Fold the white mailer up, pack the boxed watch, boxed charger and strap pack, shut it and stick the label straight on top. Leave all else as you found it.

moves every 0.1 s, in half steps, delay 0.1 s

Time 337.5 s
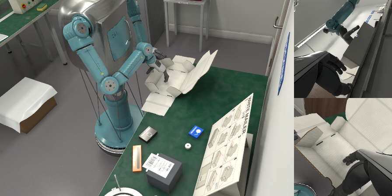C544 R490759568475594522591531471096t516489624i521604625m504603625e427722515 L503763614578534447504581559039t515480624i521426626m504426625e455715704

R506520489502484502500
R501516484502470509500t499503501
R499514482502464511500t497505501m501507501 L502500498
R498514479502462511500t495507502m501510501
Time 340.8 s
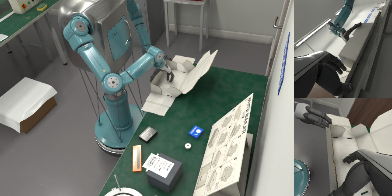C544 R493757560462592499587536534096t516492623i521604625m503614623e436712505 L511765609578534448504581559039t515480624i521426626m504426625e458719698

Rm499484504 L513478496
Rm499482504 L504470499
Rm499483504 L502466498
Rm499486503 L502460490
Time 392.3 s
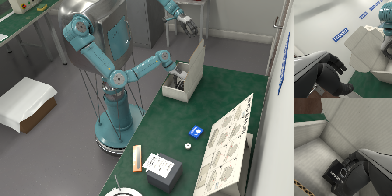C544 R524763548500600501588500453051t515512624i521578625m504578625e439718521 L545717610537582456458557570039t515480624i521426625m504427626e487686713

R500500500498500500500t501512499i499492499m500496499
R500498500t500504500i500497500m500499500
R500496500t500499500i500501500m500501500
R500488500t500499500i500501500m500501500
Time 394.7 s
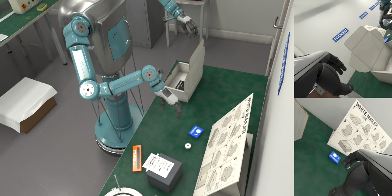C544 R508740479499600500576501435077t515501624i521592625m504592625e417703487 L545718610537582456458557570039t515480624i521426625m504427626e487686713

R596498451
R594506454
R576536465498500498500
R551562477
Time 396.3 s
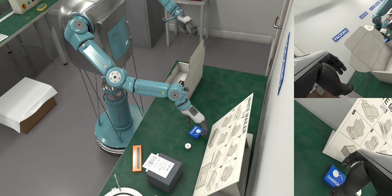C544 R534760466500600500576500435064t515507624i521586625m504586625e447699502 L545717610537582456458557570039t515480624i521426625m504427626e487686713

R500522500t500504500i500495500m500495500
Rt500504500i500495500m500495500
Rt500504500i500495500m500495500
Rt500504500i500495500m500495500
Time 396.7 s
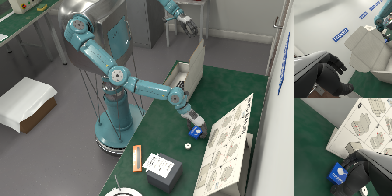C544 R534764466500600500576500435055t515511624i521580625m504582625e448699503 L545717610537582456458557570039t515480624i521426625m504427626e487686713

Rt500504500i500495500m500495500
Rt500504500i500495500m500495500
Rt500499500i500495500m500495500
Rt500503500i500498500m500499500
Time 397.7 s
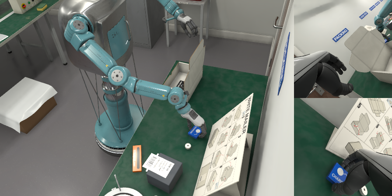C544 R534764466500600500576500435046t515515624i521575625m504576625e448699503 L545718610537582456458557570039t515480624i521426625m504427626e487686713

R500432500
R495398503e468488455
R480392511
R455416524
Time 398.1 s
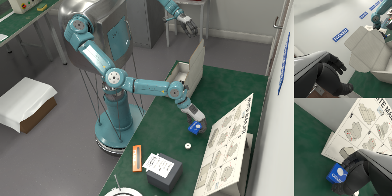C544 R533749466500600499576499435045t515515624i521575625m504575625e441697495 L545718610537582456458557570039t515480624i521426625m504427626e487686713

R426452539
R406482548
R399496553
R398500555
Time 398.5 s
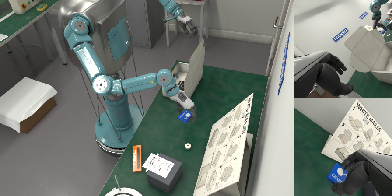C544 R517740474501600499576499435045t515515624i521575625m504575625e423703488 L545717609537582456458557570039t515480624i521426625m504427626e487686713

R400502555e411508477
R415502566502496502500
R438502584502488502500
R473502601502482502500
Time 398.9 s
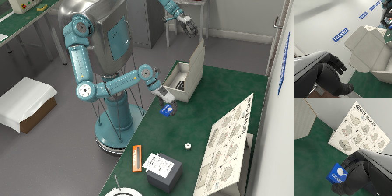C544 R498740487500600499577499436045t515515624i521575625m504575625e408705486 L545717609537582456458557570039t515480624i521426625m504427626e487686713

R506502609502478500500
R531502609502478500500
R541500607500480500500
R546500604500484502500
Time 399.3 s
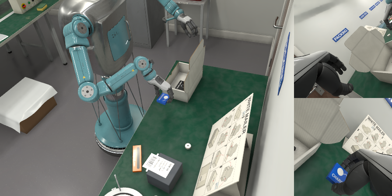C544 R499740507501600500585499447045t515515624i521575625m504575625e413709490 L545718610537582456458557570039t515480624i521426625m504427626e487686713

R552500603e577516555
R557500600502498500500e580512561
R557500598e577508567
R557500598e574504573
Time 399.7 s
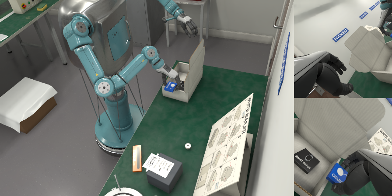C544 R511740531500600500588500453045t515515624i521575625m504575625e433713505 L545718609537582456458557570039t515480624i521426625m504427626e487686713

R557498598e571498576
R557500598t500516497i500490498e567492579
R557500598e562486581
R556514592e551484578
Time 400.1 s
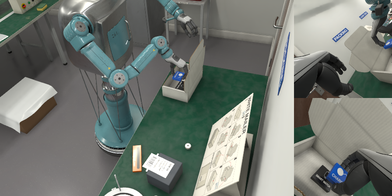C544 R523740552499600500588501453045t515515624i521575625m504575625e448712522 L545718610537582456458557570039t515480624i521426625m504427626e487686713

R550540580e541482564
R537566554e530480536
R520586524500500498500e517482505
R510588502e510488492
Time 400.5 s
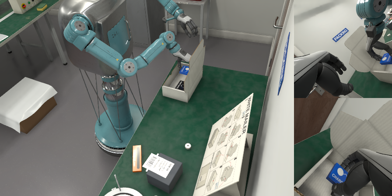C544 R532748566499600500588501453045t515515624i521575625m504575625e454709531 L545718610537582456458557570039t515480624i521426625m504427626e487686713

R503574494e505492493
R501548494e503496494
hold
hold
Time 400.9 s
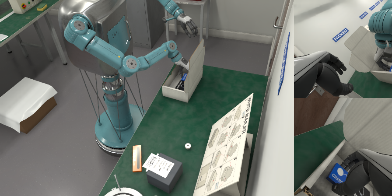C544 R534763566500600500588500453045t515515624i521575625m504575625e456706530 L545718610537582456458557570039t515480624i521426625m504427626e487686713

hold
Rt501512499i500493499m501495499
R500498500t500504500i500498500m500498500e505490495
R500496500t500499500i500501500m500501500e509486494
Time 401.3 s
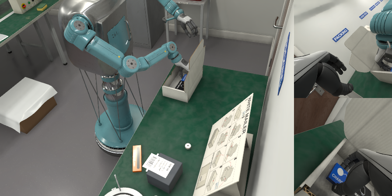C544 R534763566500600500588500453046t515515624i521575625m504575626e456706530 L545717610537582456458557570039t515480624i521426625m504427626e487686713

R500488500t500499500i500501500e510486490
R498452502500496500500t500499500i500502500m500502500e510480479
R496412499500492500500t500498500i500502500m500503500e512472468
R486398485500492500500t500495500i500507500m500507500e505470452
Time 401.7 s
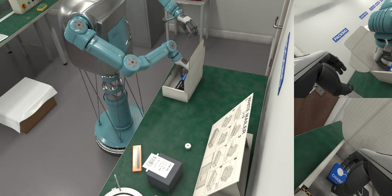C544 R534756566500600500589500455050t514512624i521577625m504577626e458701525 L545717610537582456458557570039t515480624i521426625m504427626e487686713

R474410465500492502500t500492500i500510500m500510500e495474438
R459442438500490502500t500495500e472484420
R448476417500488502500e448504409
R442496404500488500500t501500500e429510408
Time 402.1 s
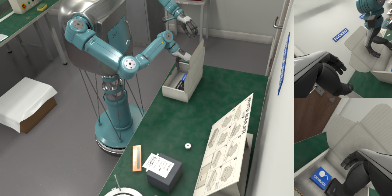C544 R527740557500600500592500461066t514506624i521586626m504587626e452699510 L545717610537582456458557570039t515480624i521426625m504427626e487686713

R443500402500490500500e425504411
R442500404500492502500e422492415
R442502406500492502500e419484420
R442500406500492500500
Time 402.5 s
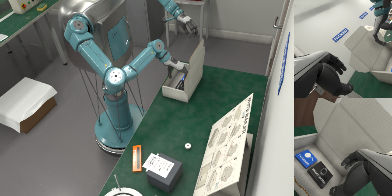C544 R515740537500600500595500468066t515506624i521587625m504588626e436698492 L545718610537582456458557570039t515480624i521426625m504427626e487686713

R442500404500492500500
R445500402500492502500
R445502402500492502500
R447500401500490500500
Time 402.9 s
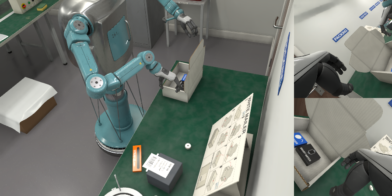C544 R503740516500600500596500474066t515506624i521587625m504588626e416692479 L545717610537582456458557570039t515480624i521426625m504427626e487686713

R449500401500490500500
R453498400500490500500e420444469
R453498400500492502500
R451498400500492500500
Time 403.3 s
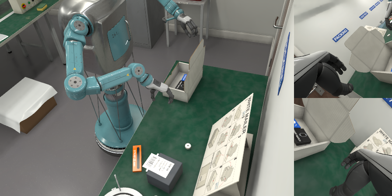C544 R492740495500600500598499481066t515506624i521587625m504588626e399681472 L545718610537582456458557570039t515480624i521426625m504427626e487686713

R451498400502492500500
R451498400500490500500
R453498400500490500500
R451500400500492500500
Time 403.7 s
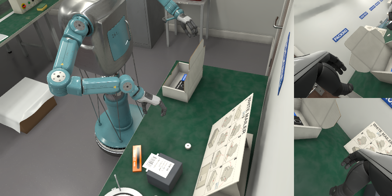C544 R482740474500600500599500488066t515506624i521587625m504588626e386672471 L545717610537582456458557570039t515480624i521426625m504427626e487686713

R451500400500492500500
R451498400500490502500
R453498400500490502500
R453500400500488500500
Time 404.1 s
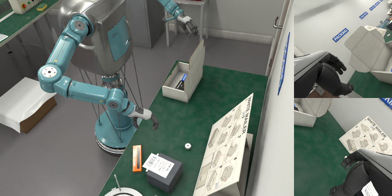C544 R471739453500600500600500494066t515506624i521587625m504588626e382668472 L545717610537582456458557570039t515480624i521426625m504427626e487686713

R455508404500488500500
R463538426500488500500
R476562451498490500500
R488550475
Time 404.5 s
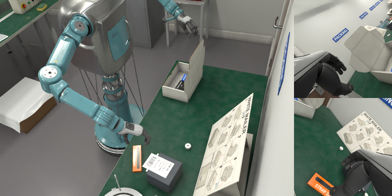C544 R463742437500600501600500501066t515506624i521587625m504588626e384671472 L545717610537582456458557570039t515480624i521426625m504427626e487686713

hold
hold
R500500500
hold
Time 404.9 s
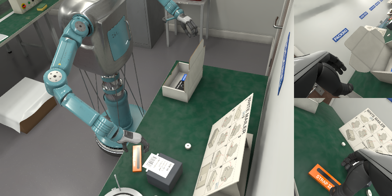C544 R462749433500600500600500503066t515506624i521587625m504588626e386675472 L545717610537582456458557570039t515480624i521426625m504427626e487686713

hold
R500526502t500505500i500495500m500495500
R498552502
R498560502t500505500m500495500
R498550500t500505500i500495500m500495500e520522504
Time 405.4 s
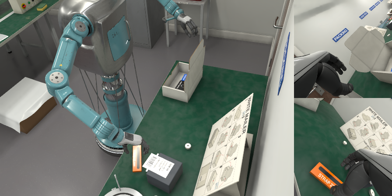C544 R461755434500600500600500503058t515510624i521583625m504583626e389679473 L545718610537582456458557570039t515480624i521426625m504427626e487686713

R500542500i500495500m500494500
R500536500t500504500i500495500m500494500
R500524502t500504500i500495500m500494500
Rt500504500i500495500m500494500
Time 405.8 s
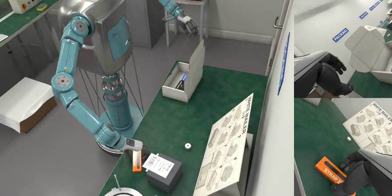C544 R461764434500600500600500503048t516515624i521577626m504577626e392683473 L545718610537582456458557570039t515480624i521426625m504427626e487686713

Rt500504500i500495500m500494500
Rt500504500i500495500m500494500
Rt500504500i500495500m500494500
Rt499500500i500494500m500494500
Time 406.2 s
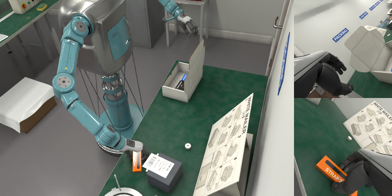C544 R462764434501600500600499503038t516518625i521571626m504572626e392683473 L545718610537582456458557570039t515480624i521426625m504427626e487686713

Rt500501500i500499500m500498499
Rt500507499i500496499m500497499
Rt501514498i500494498m501497498
Rt501517496i499491497m501495498
Rt501516497
Rt501516497i499490498m500494499
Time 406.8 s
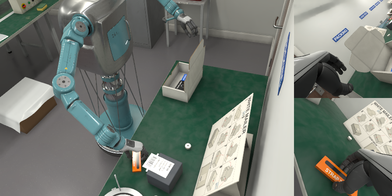C544 R461764434500600500600500503035t515520624i521569625m504570625e392683473 L545718610537582456458557570039t515480624i521426625m504427626e487686713

hold
R502476500
R500432500
R503398505
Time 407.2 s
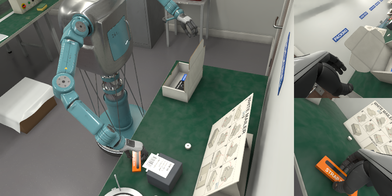C544 R462761434500600500600500503035t515520624i521569625m504570626e389679472 L545718609537582456458557570039t515480624i521426625m504427626e487686713

R509394520
R521418542502504500500
R534452569502514500500
R545480590500520500500
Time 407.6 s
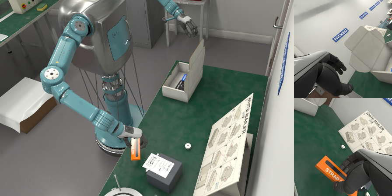C544 R464743438500600500600500502035t515520624i521569625m504570626e383670472 L545717610537582456458557570039t515480624i521426625m504427626e487686713

R549494600500522500500
R550500603502520498500
R550500603502518498500
R550500603502518500500
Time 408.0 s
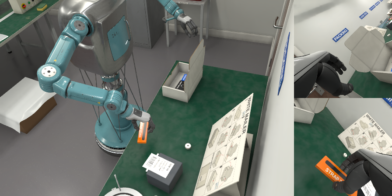C544 R475740461500600500599500486035t515520624i521569625m504570626e384670471 L545718610537582456458557570039t515480624i521426625m504427626e487686713

R551500601500520500500
R551500601500522498500e555534500
R551500601500520498500
R551498601500520500500
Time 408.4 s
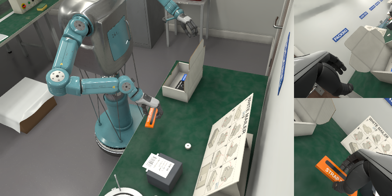C544 R485740482500600500596500472035t515520624i521569625m504570626e394677471 L545718610537582456458557570039t515480624i521426625m504427626e487686713

R549500600500520500500
R551500601500520500500
R550500603500522500500
R553500601500518500500
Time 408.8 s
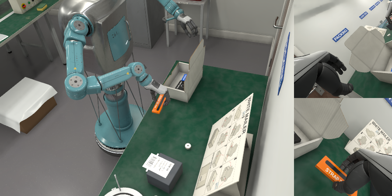C544 R496740503500600500591500459035t515520624i521569625m504570626e413689477 L545717610537582456458557570039t515480624i521426625m504427626e487686713

R553500599e597538550
R555500598e593528556
R557500598e590522561
R560500596e587520569
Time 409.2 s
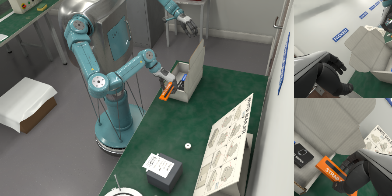C544 R507740524500600500588500453035t515520624i521569625m504570626e433696489 L545717609537582456458557570039t515480624i521426625m504427626e487686713

R560500596e582514574
R560506594e575510579
R558514592e566508583
R547538574e546514573
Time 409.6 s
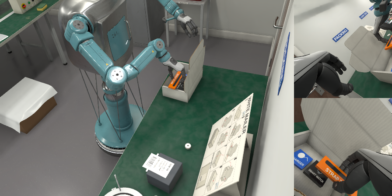C544 R520741544500600500588500453035t515520624i521569625m504570626e449699505 L545717610537582456458557570039t515480624i521426625m504427626e487686713

R532566545e519522552
R518580515e500528531
R508570501e493524517
R502546498
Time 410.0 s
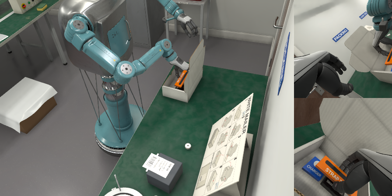C544 R526752553500600500588500453035t515520624i521569625m504570626e452702513 L545718610537582456458557570039t515480624i521426625m504427626e487686713

R500520498
hold
hold
hold
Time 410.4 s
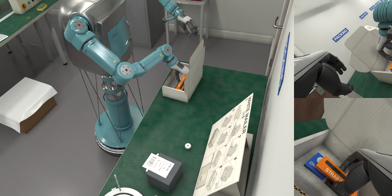C544 R527758553500600500589500454035t515520624i521569625m504570626e451704514 L545717610537582456458557570039t515480624i521426625m504427626e487686713

Rt502512498i500493498m500496498 L496476465498490500500
R500498500t500504500i500498500m500499500 L493452428496482501500e523576439
R500496498t500499500i500501500m500501500 L490438409494476501500e535590409
R500494498i500501500m500501500 L490440411494476499500
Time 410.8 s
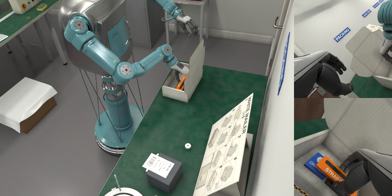C544 R527758553500600500589500454037t516519625i521570626m504570626e451704514 L544711600540581457452558565039t515480624i521426625m504427626e491698702

R500492500t500499500i500502500m500502500 L490440413494476499500
R500486500t500498500i500502500m500503500 L490440413494476499500
R498454498500500498500t500495500i500507500m500507500 L490440413494476499500
R495424493501498496500t500490500i500512500m500512500 L492442413494476501500
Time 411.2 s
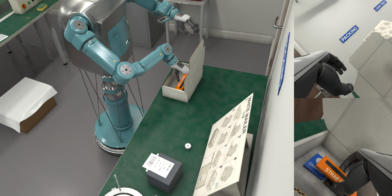C544 R527756552500600500589500453041t516517625i521572626m504573626e451703513 L542698582548579461442562553039t515480624i521426625m504427626e499711673

R491420484503490486500t500492500 L502452413496480501500
R482438474504484478500t500496500 L514470413498486500500e523488388
R478460467505480472500 L529500418498494498500
R476476467503480470500e437496432 L538528428
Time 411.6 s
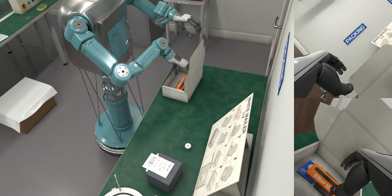C544 R524740548512599502591490461060t515509625i521583626m504584626e444700501 L544690564552578466435563543039t515480624i521426625m504427626e503710649

R472486466503480470500 L530564457496500497500
R470490464505478470500 L515588484
R468492462505478472500 L504588499497500495500
R469492460505480470500 L502568500
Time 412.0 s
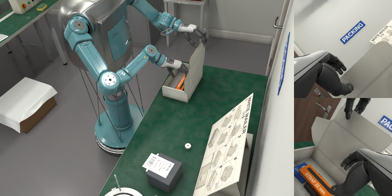C544 R519737541532594509592471474060t515509625i521584626m504584626e428700488 L549703556554577465436564542039t515480624i521426625m504427626e498716649

R470494462505480470500 L502542500
R472498466505480472500
R477512471504484480500 Li500501500
R482528476502490488500 L502504500498500498500
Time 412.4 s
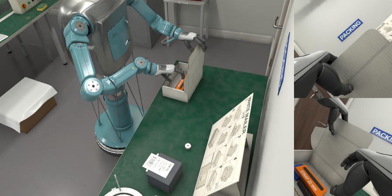C544 R514736534549586517587453486060t515509625i521584626m504584626e412699482 L549710555555575464437566542039t515480624i521425625m504427626e495718650

R490538486501496494500 L504502499492500488500i500502500e494506511
R495540495 L506502499486500479500
R500526500 L506502501481500472500
Rm500500499 L508504501479500470500i499502500
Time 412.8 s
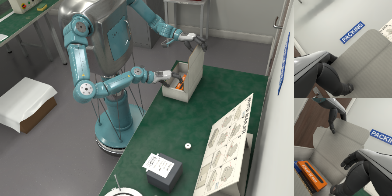C544 R511741532552583520586450489057t516512624i521584626m504584626e407701483 L550710555562566459444575536040t515481624i521426625m504427626e492720653

R506518499t499496500 L510506500479500470500
Rt498495501 L508506499477500469500
Rt498494500 L508508499477498469500t500497500e457524490
Rt498493500 L510512500479498470500t500496500i500503500e470516488
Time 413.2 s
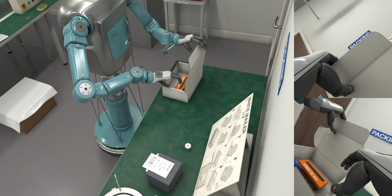C544 R511741532551584520586450489056t516513624i521584626m504584625e408701483 L551709555574545450462589523042t515483624i521425625m504427626e483726652

Rt498492500 L511514498479500470500m500502499
Rt497491500 L510514500479500470500t500493499i500504499m500503499
L508518501482500474500t501495499
Rt497490501 L504520501487500481500t501497500i500503500
